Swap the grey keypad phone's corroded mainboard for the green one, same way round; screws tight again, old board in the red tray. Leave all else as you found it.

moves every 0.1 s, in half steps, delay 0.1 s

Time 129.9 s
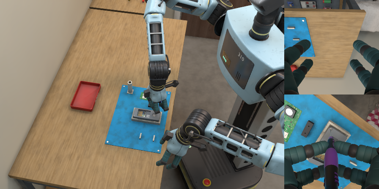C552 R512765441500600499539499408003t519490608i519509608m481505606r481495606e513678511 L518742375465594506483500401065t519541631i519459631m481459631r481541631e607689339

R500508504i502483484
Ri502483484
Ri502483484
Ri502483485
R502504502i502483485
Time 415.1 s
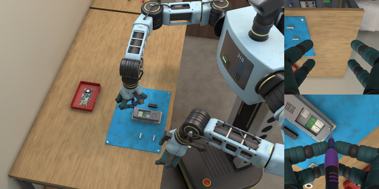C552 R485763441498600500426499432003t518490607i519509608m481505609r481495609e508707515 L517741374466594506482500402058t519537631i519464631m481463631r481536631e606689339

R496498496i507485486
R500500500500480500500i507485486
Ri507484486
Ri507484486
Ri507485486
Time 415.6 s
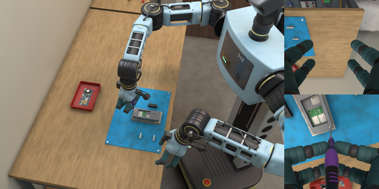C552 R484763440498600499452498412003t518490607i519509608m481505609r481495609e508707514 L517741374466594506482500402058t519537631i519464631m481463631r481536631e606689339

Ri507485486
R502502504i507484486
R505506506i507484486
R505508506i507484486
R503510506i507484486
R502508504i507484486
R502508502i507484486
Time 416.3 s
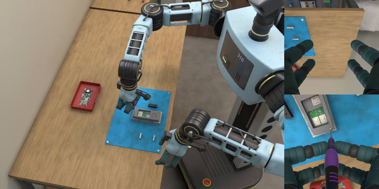C552 R485765440498600499452498412003t518490607i519509608m481505609r481495609e508708515 L517741374466594506482500402058t519537631i519464631m481463631r481536631e606689339

R502508502i507485486
R500510502i507485486
R500512502i507485486
Rt500509493i507485486
Ri507485486
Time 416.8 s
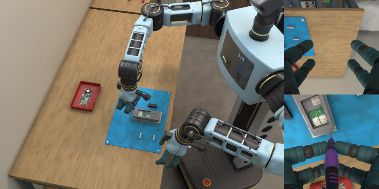C552 R485765440498600499452498412003t518490607i519509607m481505609r481495609e508708514 L517740374465594506482500402058t519537631i519464631m481463631r481536631e606689339

Ri507485486
Ri507485486
Ri507485486
R502508502i507485486
R502502502i507485486
R502498500i507485486
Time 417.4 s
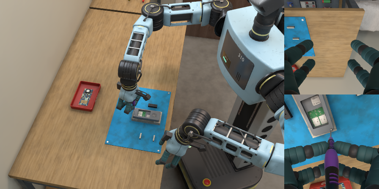C552 R485765440498600499452498412003t518490607i519509607m481505609r481495609e508708514 L517741374465594506482500402058t519537631i519464631m481463631r481536631e606689339

R502500500i507485486
R502504500i507485486
R502508502i507485486
R502512502i507485486
Ri507485486
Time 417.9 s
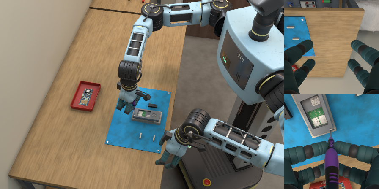C552 R485765440498600499452498412003t518490607i519509607m481505609r481495609e508708514 L517740374465594506482500402058t519537631i519464631m481463631r481536631e606689339

Ri507485486
Ri507485486
Ri507485486
Ri507485487
Ri507485487
Ri507485487
Ri507485486
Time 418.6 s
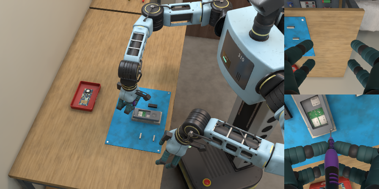C552 R485765440498600499452498412003t518490607i519509607m481505609r481495609e508708514 L517740374465594506482500402058t519537631i519464631m481463631r481536631e606689339

Ri508485486
Ri508485487
Ri508485487
Ri508485487
Ri508485487
Ri508485487
Ri508485487
Ri508485487
Ri508485487
Ri508485487
Ri508485487
Ri508485487
Ri508485487
Ri508485487
R502510502i508485487
R502504502i508485487
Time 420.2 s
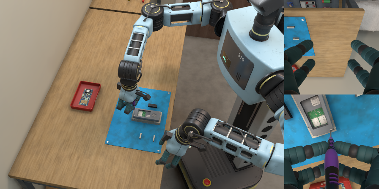C552 R485765440498600499452498412003t518490607i519509607m481505609r481495609e508708514 L517740374465594506482500402058t519537631i519464631m481463631r481536631e606689339

R504498504i508485487
Ri508485487
R502504504i508485486
R502508504i508485486
R502512504i508485486
Ri508485486
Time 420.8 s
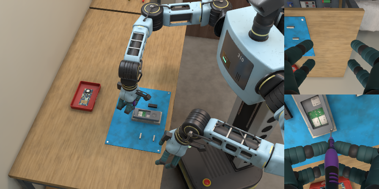C552 R485765440498600499452498412003t518490607i519509607m481505609r481495609e508708515 L517740374465594506482500402058t519537631i519464631m481463631r481536631e606689339

Ri508485486
Ri508485486
Ri508485486
R502510502i508485487
Ri508485487
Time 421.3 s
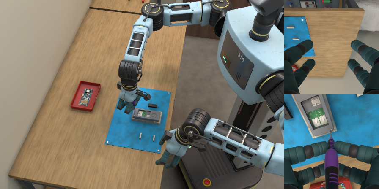C552 R485765440498600499452498412003t518490607i519509607m481505609r481495609e508708515 L517740374465594506482500402058t519537631i519464631m481463631r481536631e606689339

Ri508485486
Ri508485486
R502508502i508485487
R500502502i508485487
R500498500i508485487
R500500500i508485486
R500504502i508485486
R502508502i508485486
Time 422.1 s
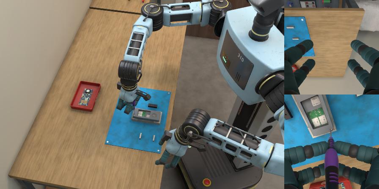C552 R485765440498600499452498412003t518490607i519509607m481505609r481495609e508708514 L517741374466594506482500402058t519537631i519464631m481463631r481536631e606689339

R502512502i508485486
Ri508485486
Ri508485486
Ri508485487
Ri508485487
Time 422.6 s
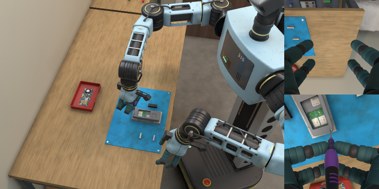C552 R485765440498600499452498412003t518490607i519509607m481505609r481495609e508708514 L517740374465594506482500402058t519537631i519464631m481463631r481536631e606689339

Ri508485487
Ri508485487
R502510504500502502500i508485487
R505508508500538502500i508485487
R509506513502586500500i508485487
R515504515502628500500i508485487e501496512
R519504514502650500500t499510493i508485487
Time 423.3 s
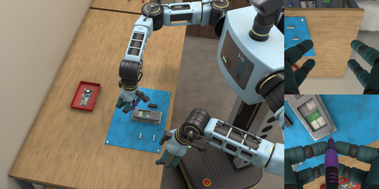C552 R486765441498600500425498434003t518490607i519509607m481505609r481495609e508708515 L517740374466594506482500402058t519537631i519464631m481463631r481536631e606689339

R523506512500656500500i508485487
R527506508500658500500i508485487
R526506502500658500500t500510492i508485486
R526506498502660500500i508485486
R523506492502660498500i508485486
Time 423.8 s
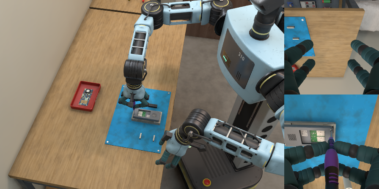C552 R490765442499600501406499535003t518490607i519509607m481505609r481495609e508708516 L517740374466594506482500402058t519537631i519464631m481463631r481536631e606688339

R521506488502660498500i508485487
R517506482502658498500i508485487
R512506481502660500500i508485487e500500476
R506506479502660500500i508485487
R502506480500660500500i508485487
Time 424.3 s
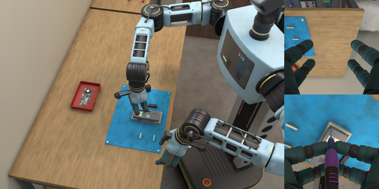C552 R493765438501600501489499599003t518490607i519509607m481505609r481495609e508709513 L517741374465594506482500402058t519537631i519464631m481463631r481536631e606690339

R496506480500658498500t500510493i508485486
R490506481500658498500i508485486
R486506483500658498500i508485486
R483506487500660498500i508485486
R479506492500660498500i508485486
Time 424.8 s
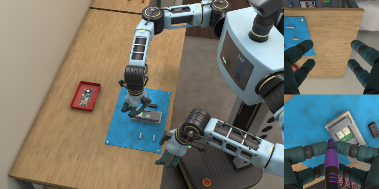C552 R491765434502600500583499555003t518490607i519509607m481505609r481495609e508709509 L517740374465594506482500402058t519537631i519464631m481463631r481536631e606690340

R478506496500660500500i508485486
R478506502500660500500i508485487
R478506506500660500500i508485487
R479506512498658500500i508485486
R481506516498658500500i508485486
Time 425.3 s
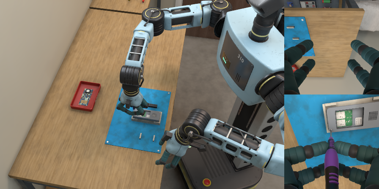C552 R487765434500600498587499451003t518490607i519509607m481505609r481495609e508710509 L517740374465594506482500402058t519537631i519464631m481463631r481536631e606690340

R484506522498658500500i508485487
R488506523500656500500i508485487
R494506521500620500500i508485486
R497506514500574500500i508485486
Ri508485486
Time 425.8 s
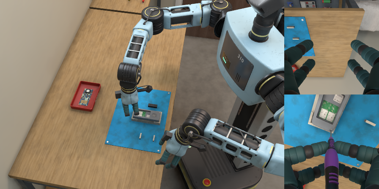C552 R484765437499600498513499401003t518490607i519509607m481505609r481495609e508710511 L517740374465594506482500402058t519537631i519464631m481463631r481536631e606690340

Ri508485487
Ri508485487
Ri508485486
Ri508485486
Ri508485486
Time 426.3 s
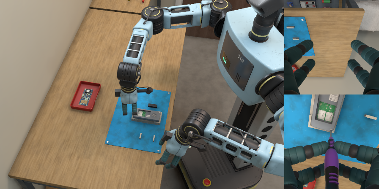C552 R484765437499600498509498400003t518490607i519509607m481505609r481495609e508710512 L517740374465594506482500402058t519537631i519464631m481463631r481536631e606690340

Ri508485487
R500502504i508485487
R500498504i508485486
R502498504i508485486
R506498501i508485486
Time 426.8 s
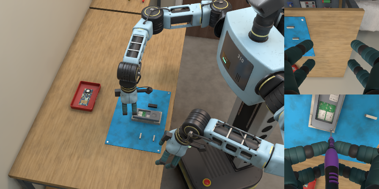C552 R484765438499600498508498400003t518490607i519509607m481505609r481495609e508710512 L517741374466594506482500402058t519537631i519464631m481463631r481536631e606690340

R510498501i508485486
R512498501i508485486
R512496501i508485486
R508494501500498500500i508485486
R506494499500486500500i508485486
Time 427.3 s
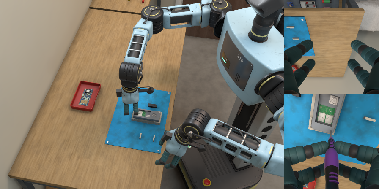C552 R486764437498600498509499400003t518490607i519509607m481505609r481495609e508710512 L517741374466594506482500402058t519537631i519464631m481463631r481536631e606690340

R504496498500468500500i508485486
R505496491500428500500i508485486
R507496487498392500500i508485486
R511496485498364500500i508485486
R515498487500352500500i508485486
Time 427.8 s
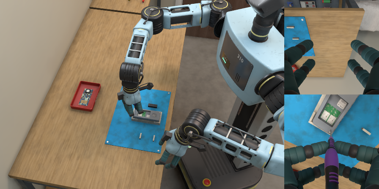C552 R487764435500600498556498417003t518490607i519509607m481505609r481495609e508710511 L517741374466594506482500402058t519537631i519464631m481463631r481536631e606690340

R517498488500348500500i508485486
R521498492500346500500i508485486
R522496498500346500500i508485486
R522496502498346500500i508485486
R521496508498346500500i508485486
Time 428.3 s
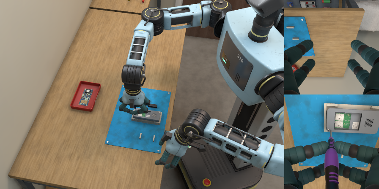C552 R491763434502600499600498509003t518490607i519509607m481505609r481495609e508709509 L517741374466594506482500402058t519537631i519464631m481463631r481536631e606690340

R519496512498346500500i508485486
R518498519500346500500i508485486
R514498521500346500500t499510492i508485486
R510500523500346500500i508485486
R506498526500346500500i508485486
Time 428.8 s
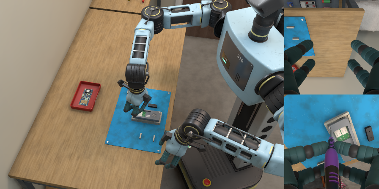C552 R494763436502600501540499592003t518490607i519509607m481505609r481495609e508709511 L517741374466594506482500402058t519537631i519464631m481463631r481536631e606690339

R500498526500346500500i508485486
R496498526500346500500i508485486
R490500525500346500500i508485486
R486500523500346500500i508485487
R482500520498346500500i508485487e499492512
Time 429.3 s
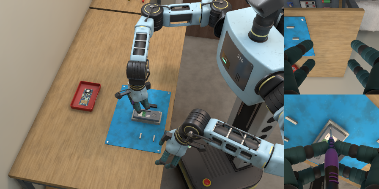C552 R492763441500600502438498579003t518490607i519509607m481505609r481495609e508708515 L517741374466594506482500402058t519537631i519464631m481463631r481536631e606690339

R479500516500346500500i508485486
R477500512500344500500i508485486
R476500506500344500500i508485486
R476498500498346500500i508485486
R478498496498346500500i508485486
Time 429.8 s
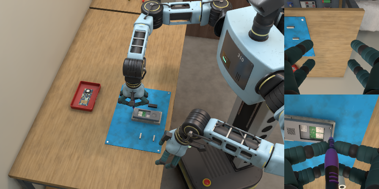C552 R488763443498600501401499483003t518490607i519509608m481505609r481495609e508707517 L517741374466594506482500402058t519537631i519464631m481463631r481536631e606689339

R481498492500346500500i508485486
R485498487500352500500i508485486
R491498489500392502500i508485486
Ri508485486
Ri508485486
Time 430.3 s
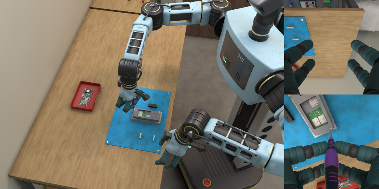C552 R485763440498600499450498414003t518490607i519509608m481505609r481495609e508707515 L517741374466594506482500402058t519537631i519464631m481463631r481536631e606689339

R500500502500494500500i508485486
Ri508485486
Ri508485486
Ri508485486
Ri508485486
R504500502i508485486
R504502500498498498500i508485486
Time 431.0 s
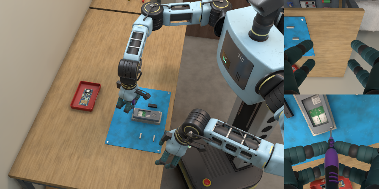C552 R484763440498600499452499412003t518490607i519509608m481505609r481495609e508707514 L517741374466594506482500402058t519537631i519464631m481463631r481536631e606689339

R504506500t500510492i508485486
R502506502i508485486
R502506502500500500500i508485486
R502506502i508485486
R502508502i508485486
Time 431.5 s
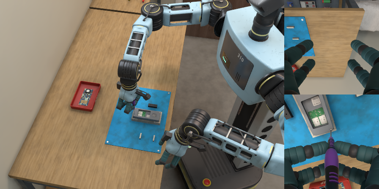C552 R485765440499600499453498412003t518490607i519509608m481505609r481495609e508708514 L517741374466594506482500402058t519537631i519464631m481463631r481536631e606689339

Ri508485486
Ri508485486
Ri508485486
Ri508485486
Ri508485486
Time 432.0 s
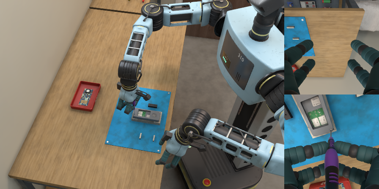C552 R485765440499600499452498412003t518490607i519509607m481505609r481495609e508708514 L517741374466594506482500402058t519537631i519464631m481463631r481536631e606689339

Ri508485486
R502506504500508500500i508485486
R507504509500548500500i508485486
R511504515500596500500i508485486
R518504517502634500500i508485487
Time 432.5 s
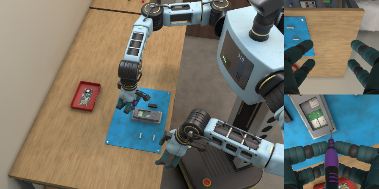C552 R485765441499600499436498423003t518490607i519509607m481505609r481495609e508708515 L517741374466594506482500402058t519537631i519464631m481463631r481536631e606689339

R521504514502652500500i508485487
R523504510502658500500i508485486
R525504506502658500500i508485486
R524504502502658500500i508485486
R526504498500658500500i508485486
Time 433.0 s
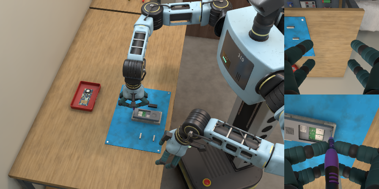C552 R490765442499600501402499519003t518490607i519509607m481505609r481495609e508709517 L517741374466594506482500402058t519537631i519464631m481463631r481536631e606689339

R523504492500660500500i508485486
R521504486500660500500i508485486e501502486
R517504482502660498500i508485486e500498476
R512504481502658498500i508485486e502502476 Le498500500
R506504479502658498500i508485486
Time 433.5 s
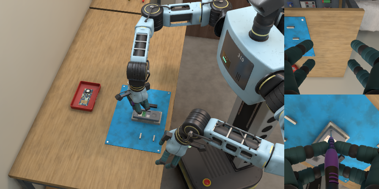C552 R493765439500600501472499596003t518490607i519509607m481505609r481495609e508709514 L517741374465594506482500402058t519537631i519464631m481463631r481536631e606690339

R500504478500658500500i508485487
R494506480500660500500i508485487
R490504481500660500500i508485487
R486504483500660498500i508485487
R483504487500658498500i508485487
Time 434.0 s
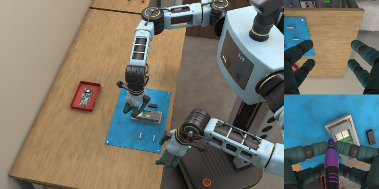C552 R492765435501600500573499569003t518490607i519509607m481505609r481495609e508710510 L517741374466594506482500402058t519537631i519464631m481463631r481536631e606689339

R481504492500658498500i508485486
R480504498500658500500i508485486
R478504502500660500500i508485486
R479504508500660500500i508485487
R479506512498660500500i508485487
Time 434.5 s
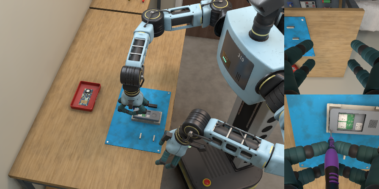C552 R488765434501600499594499467003t518490607i519509607m481505609r481495609e509711508 L517741374466594506482500402058t519537631i519464631m481463631r481536631e606689339

R481506518498658500500i508485487
R486506521498658500500i508485486
R490504523500650500500i508485486
R496504518500610500500i508485486
R497504512500564500500i508485487
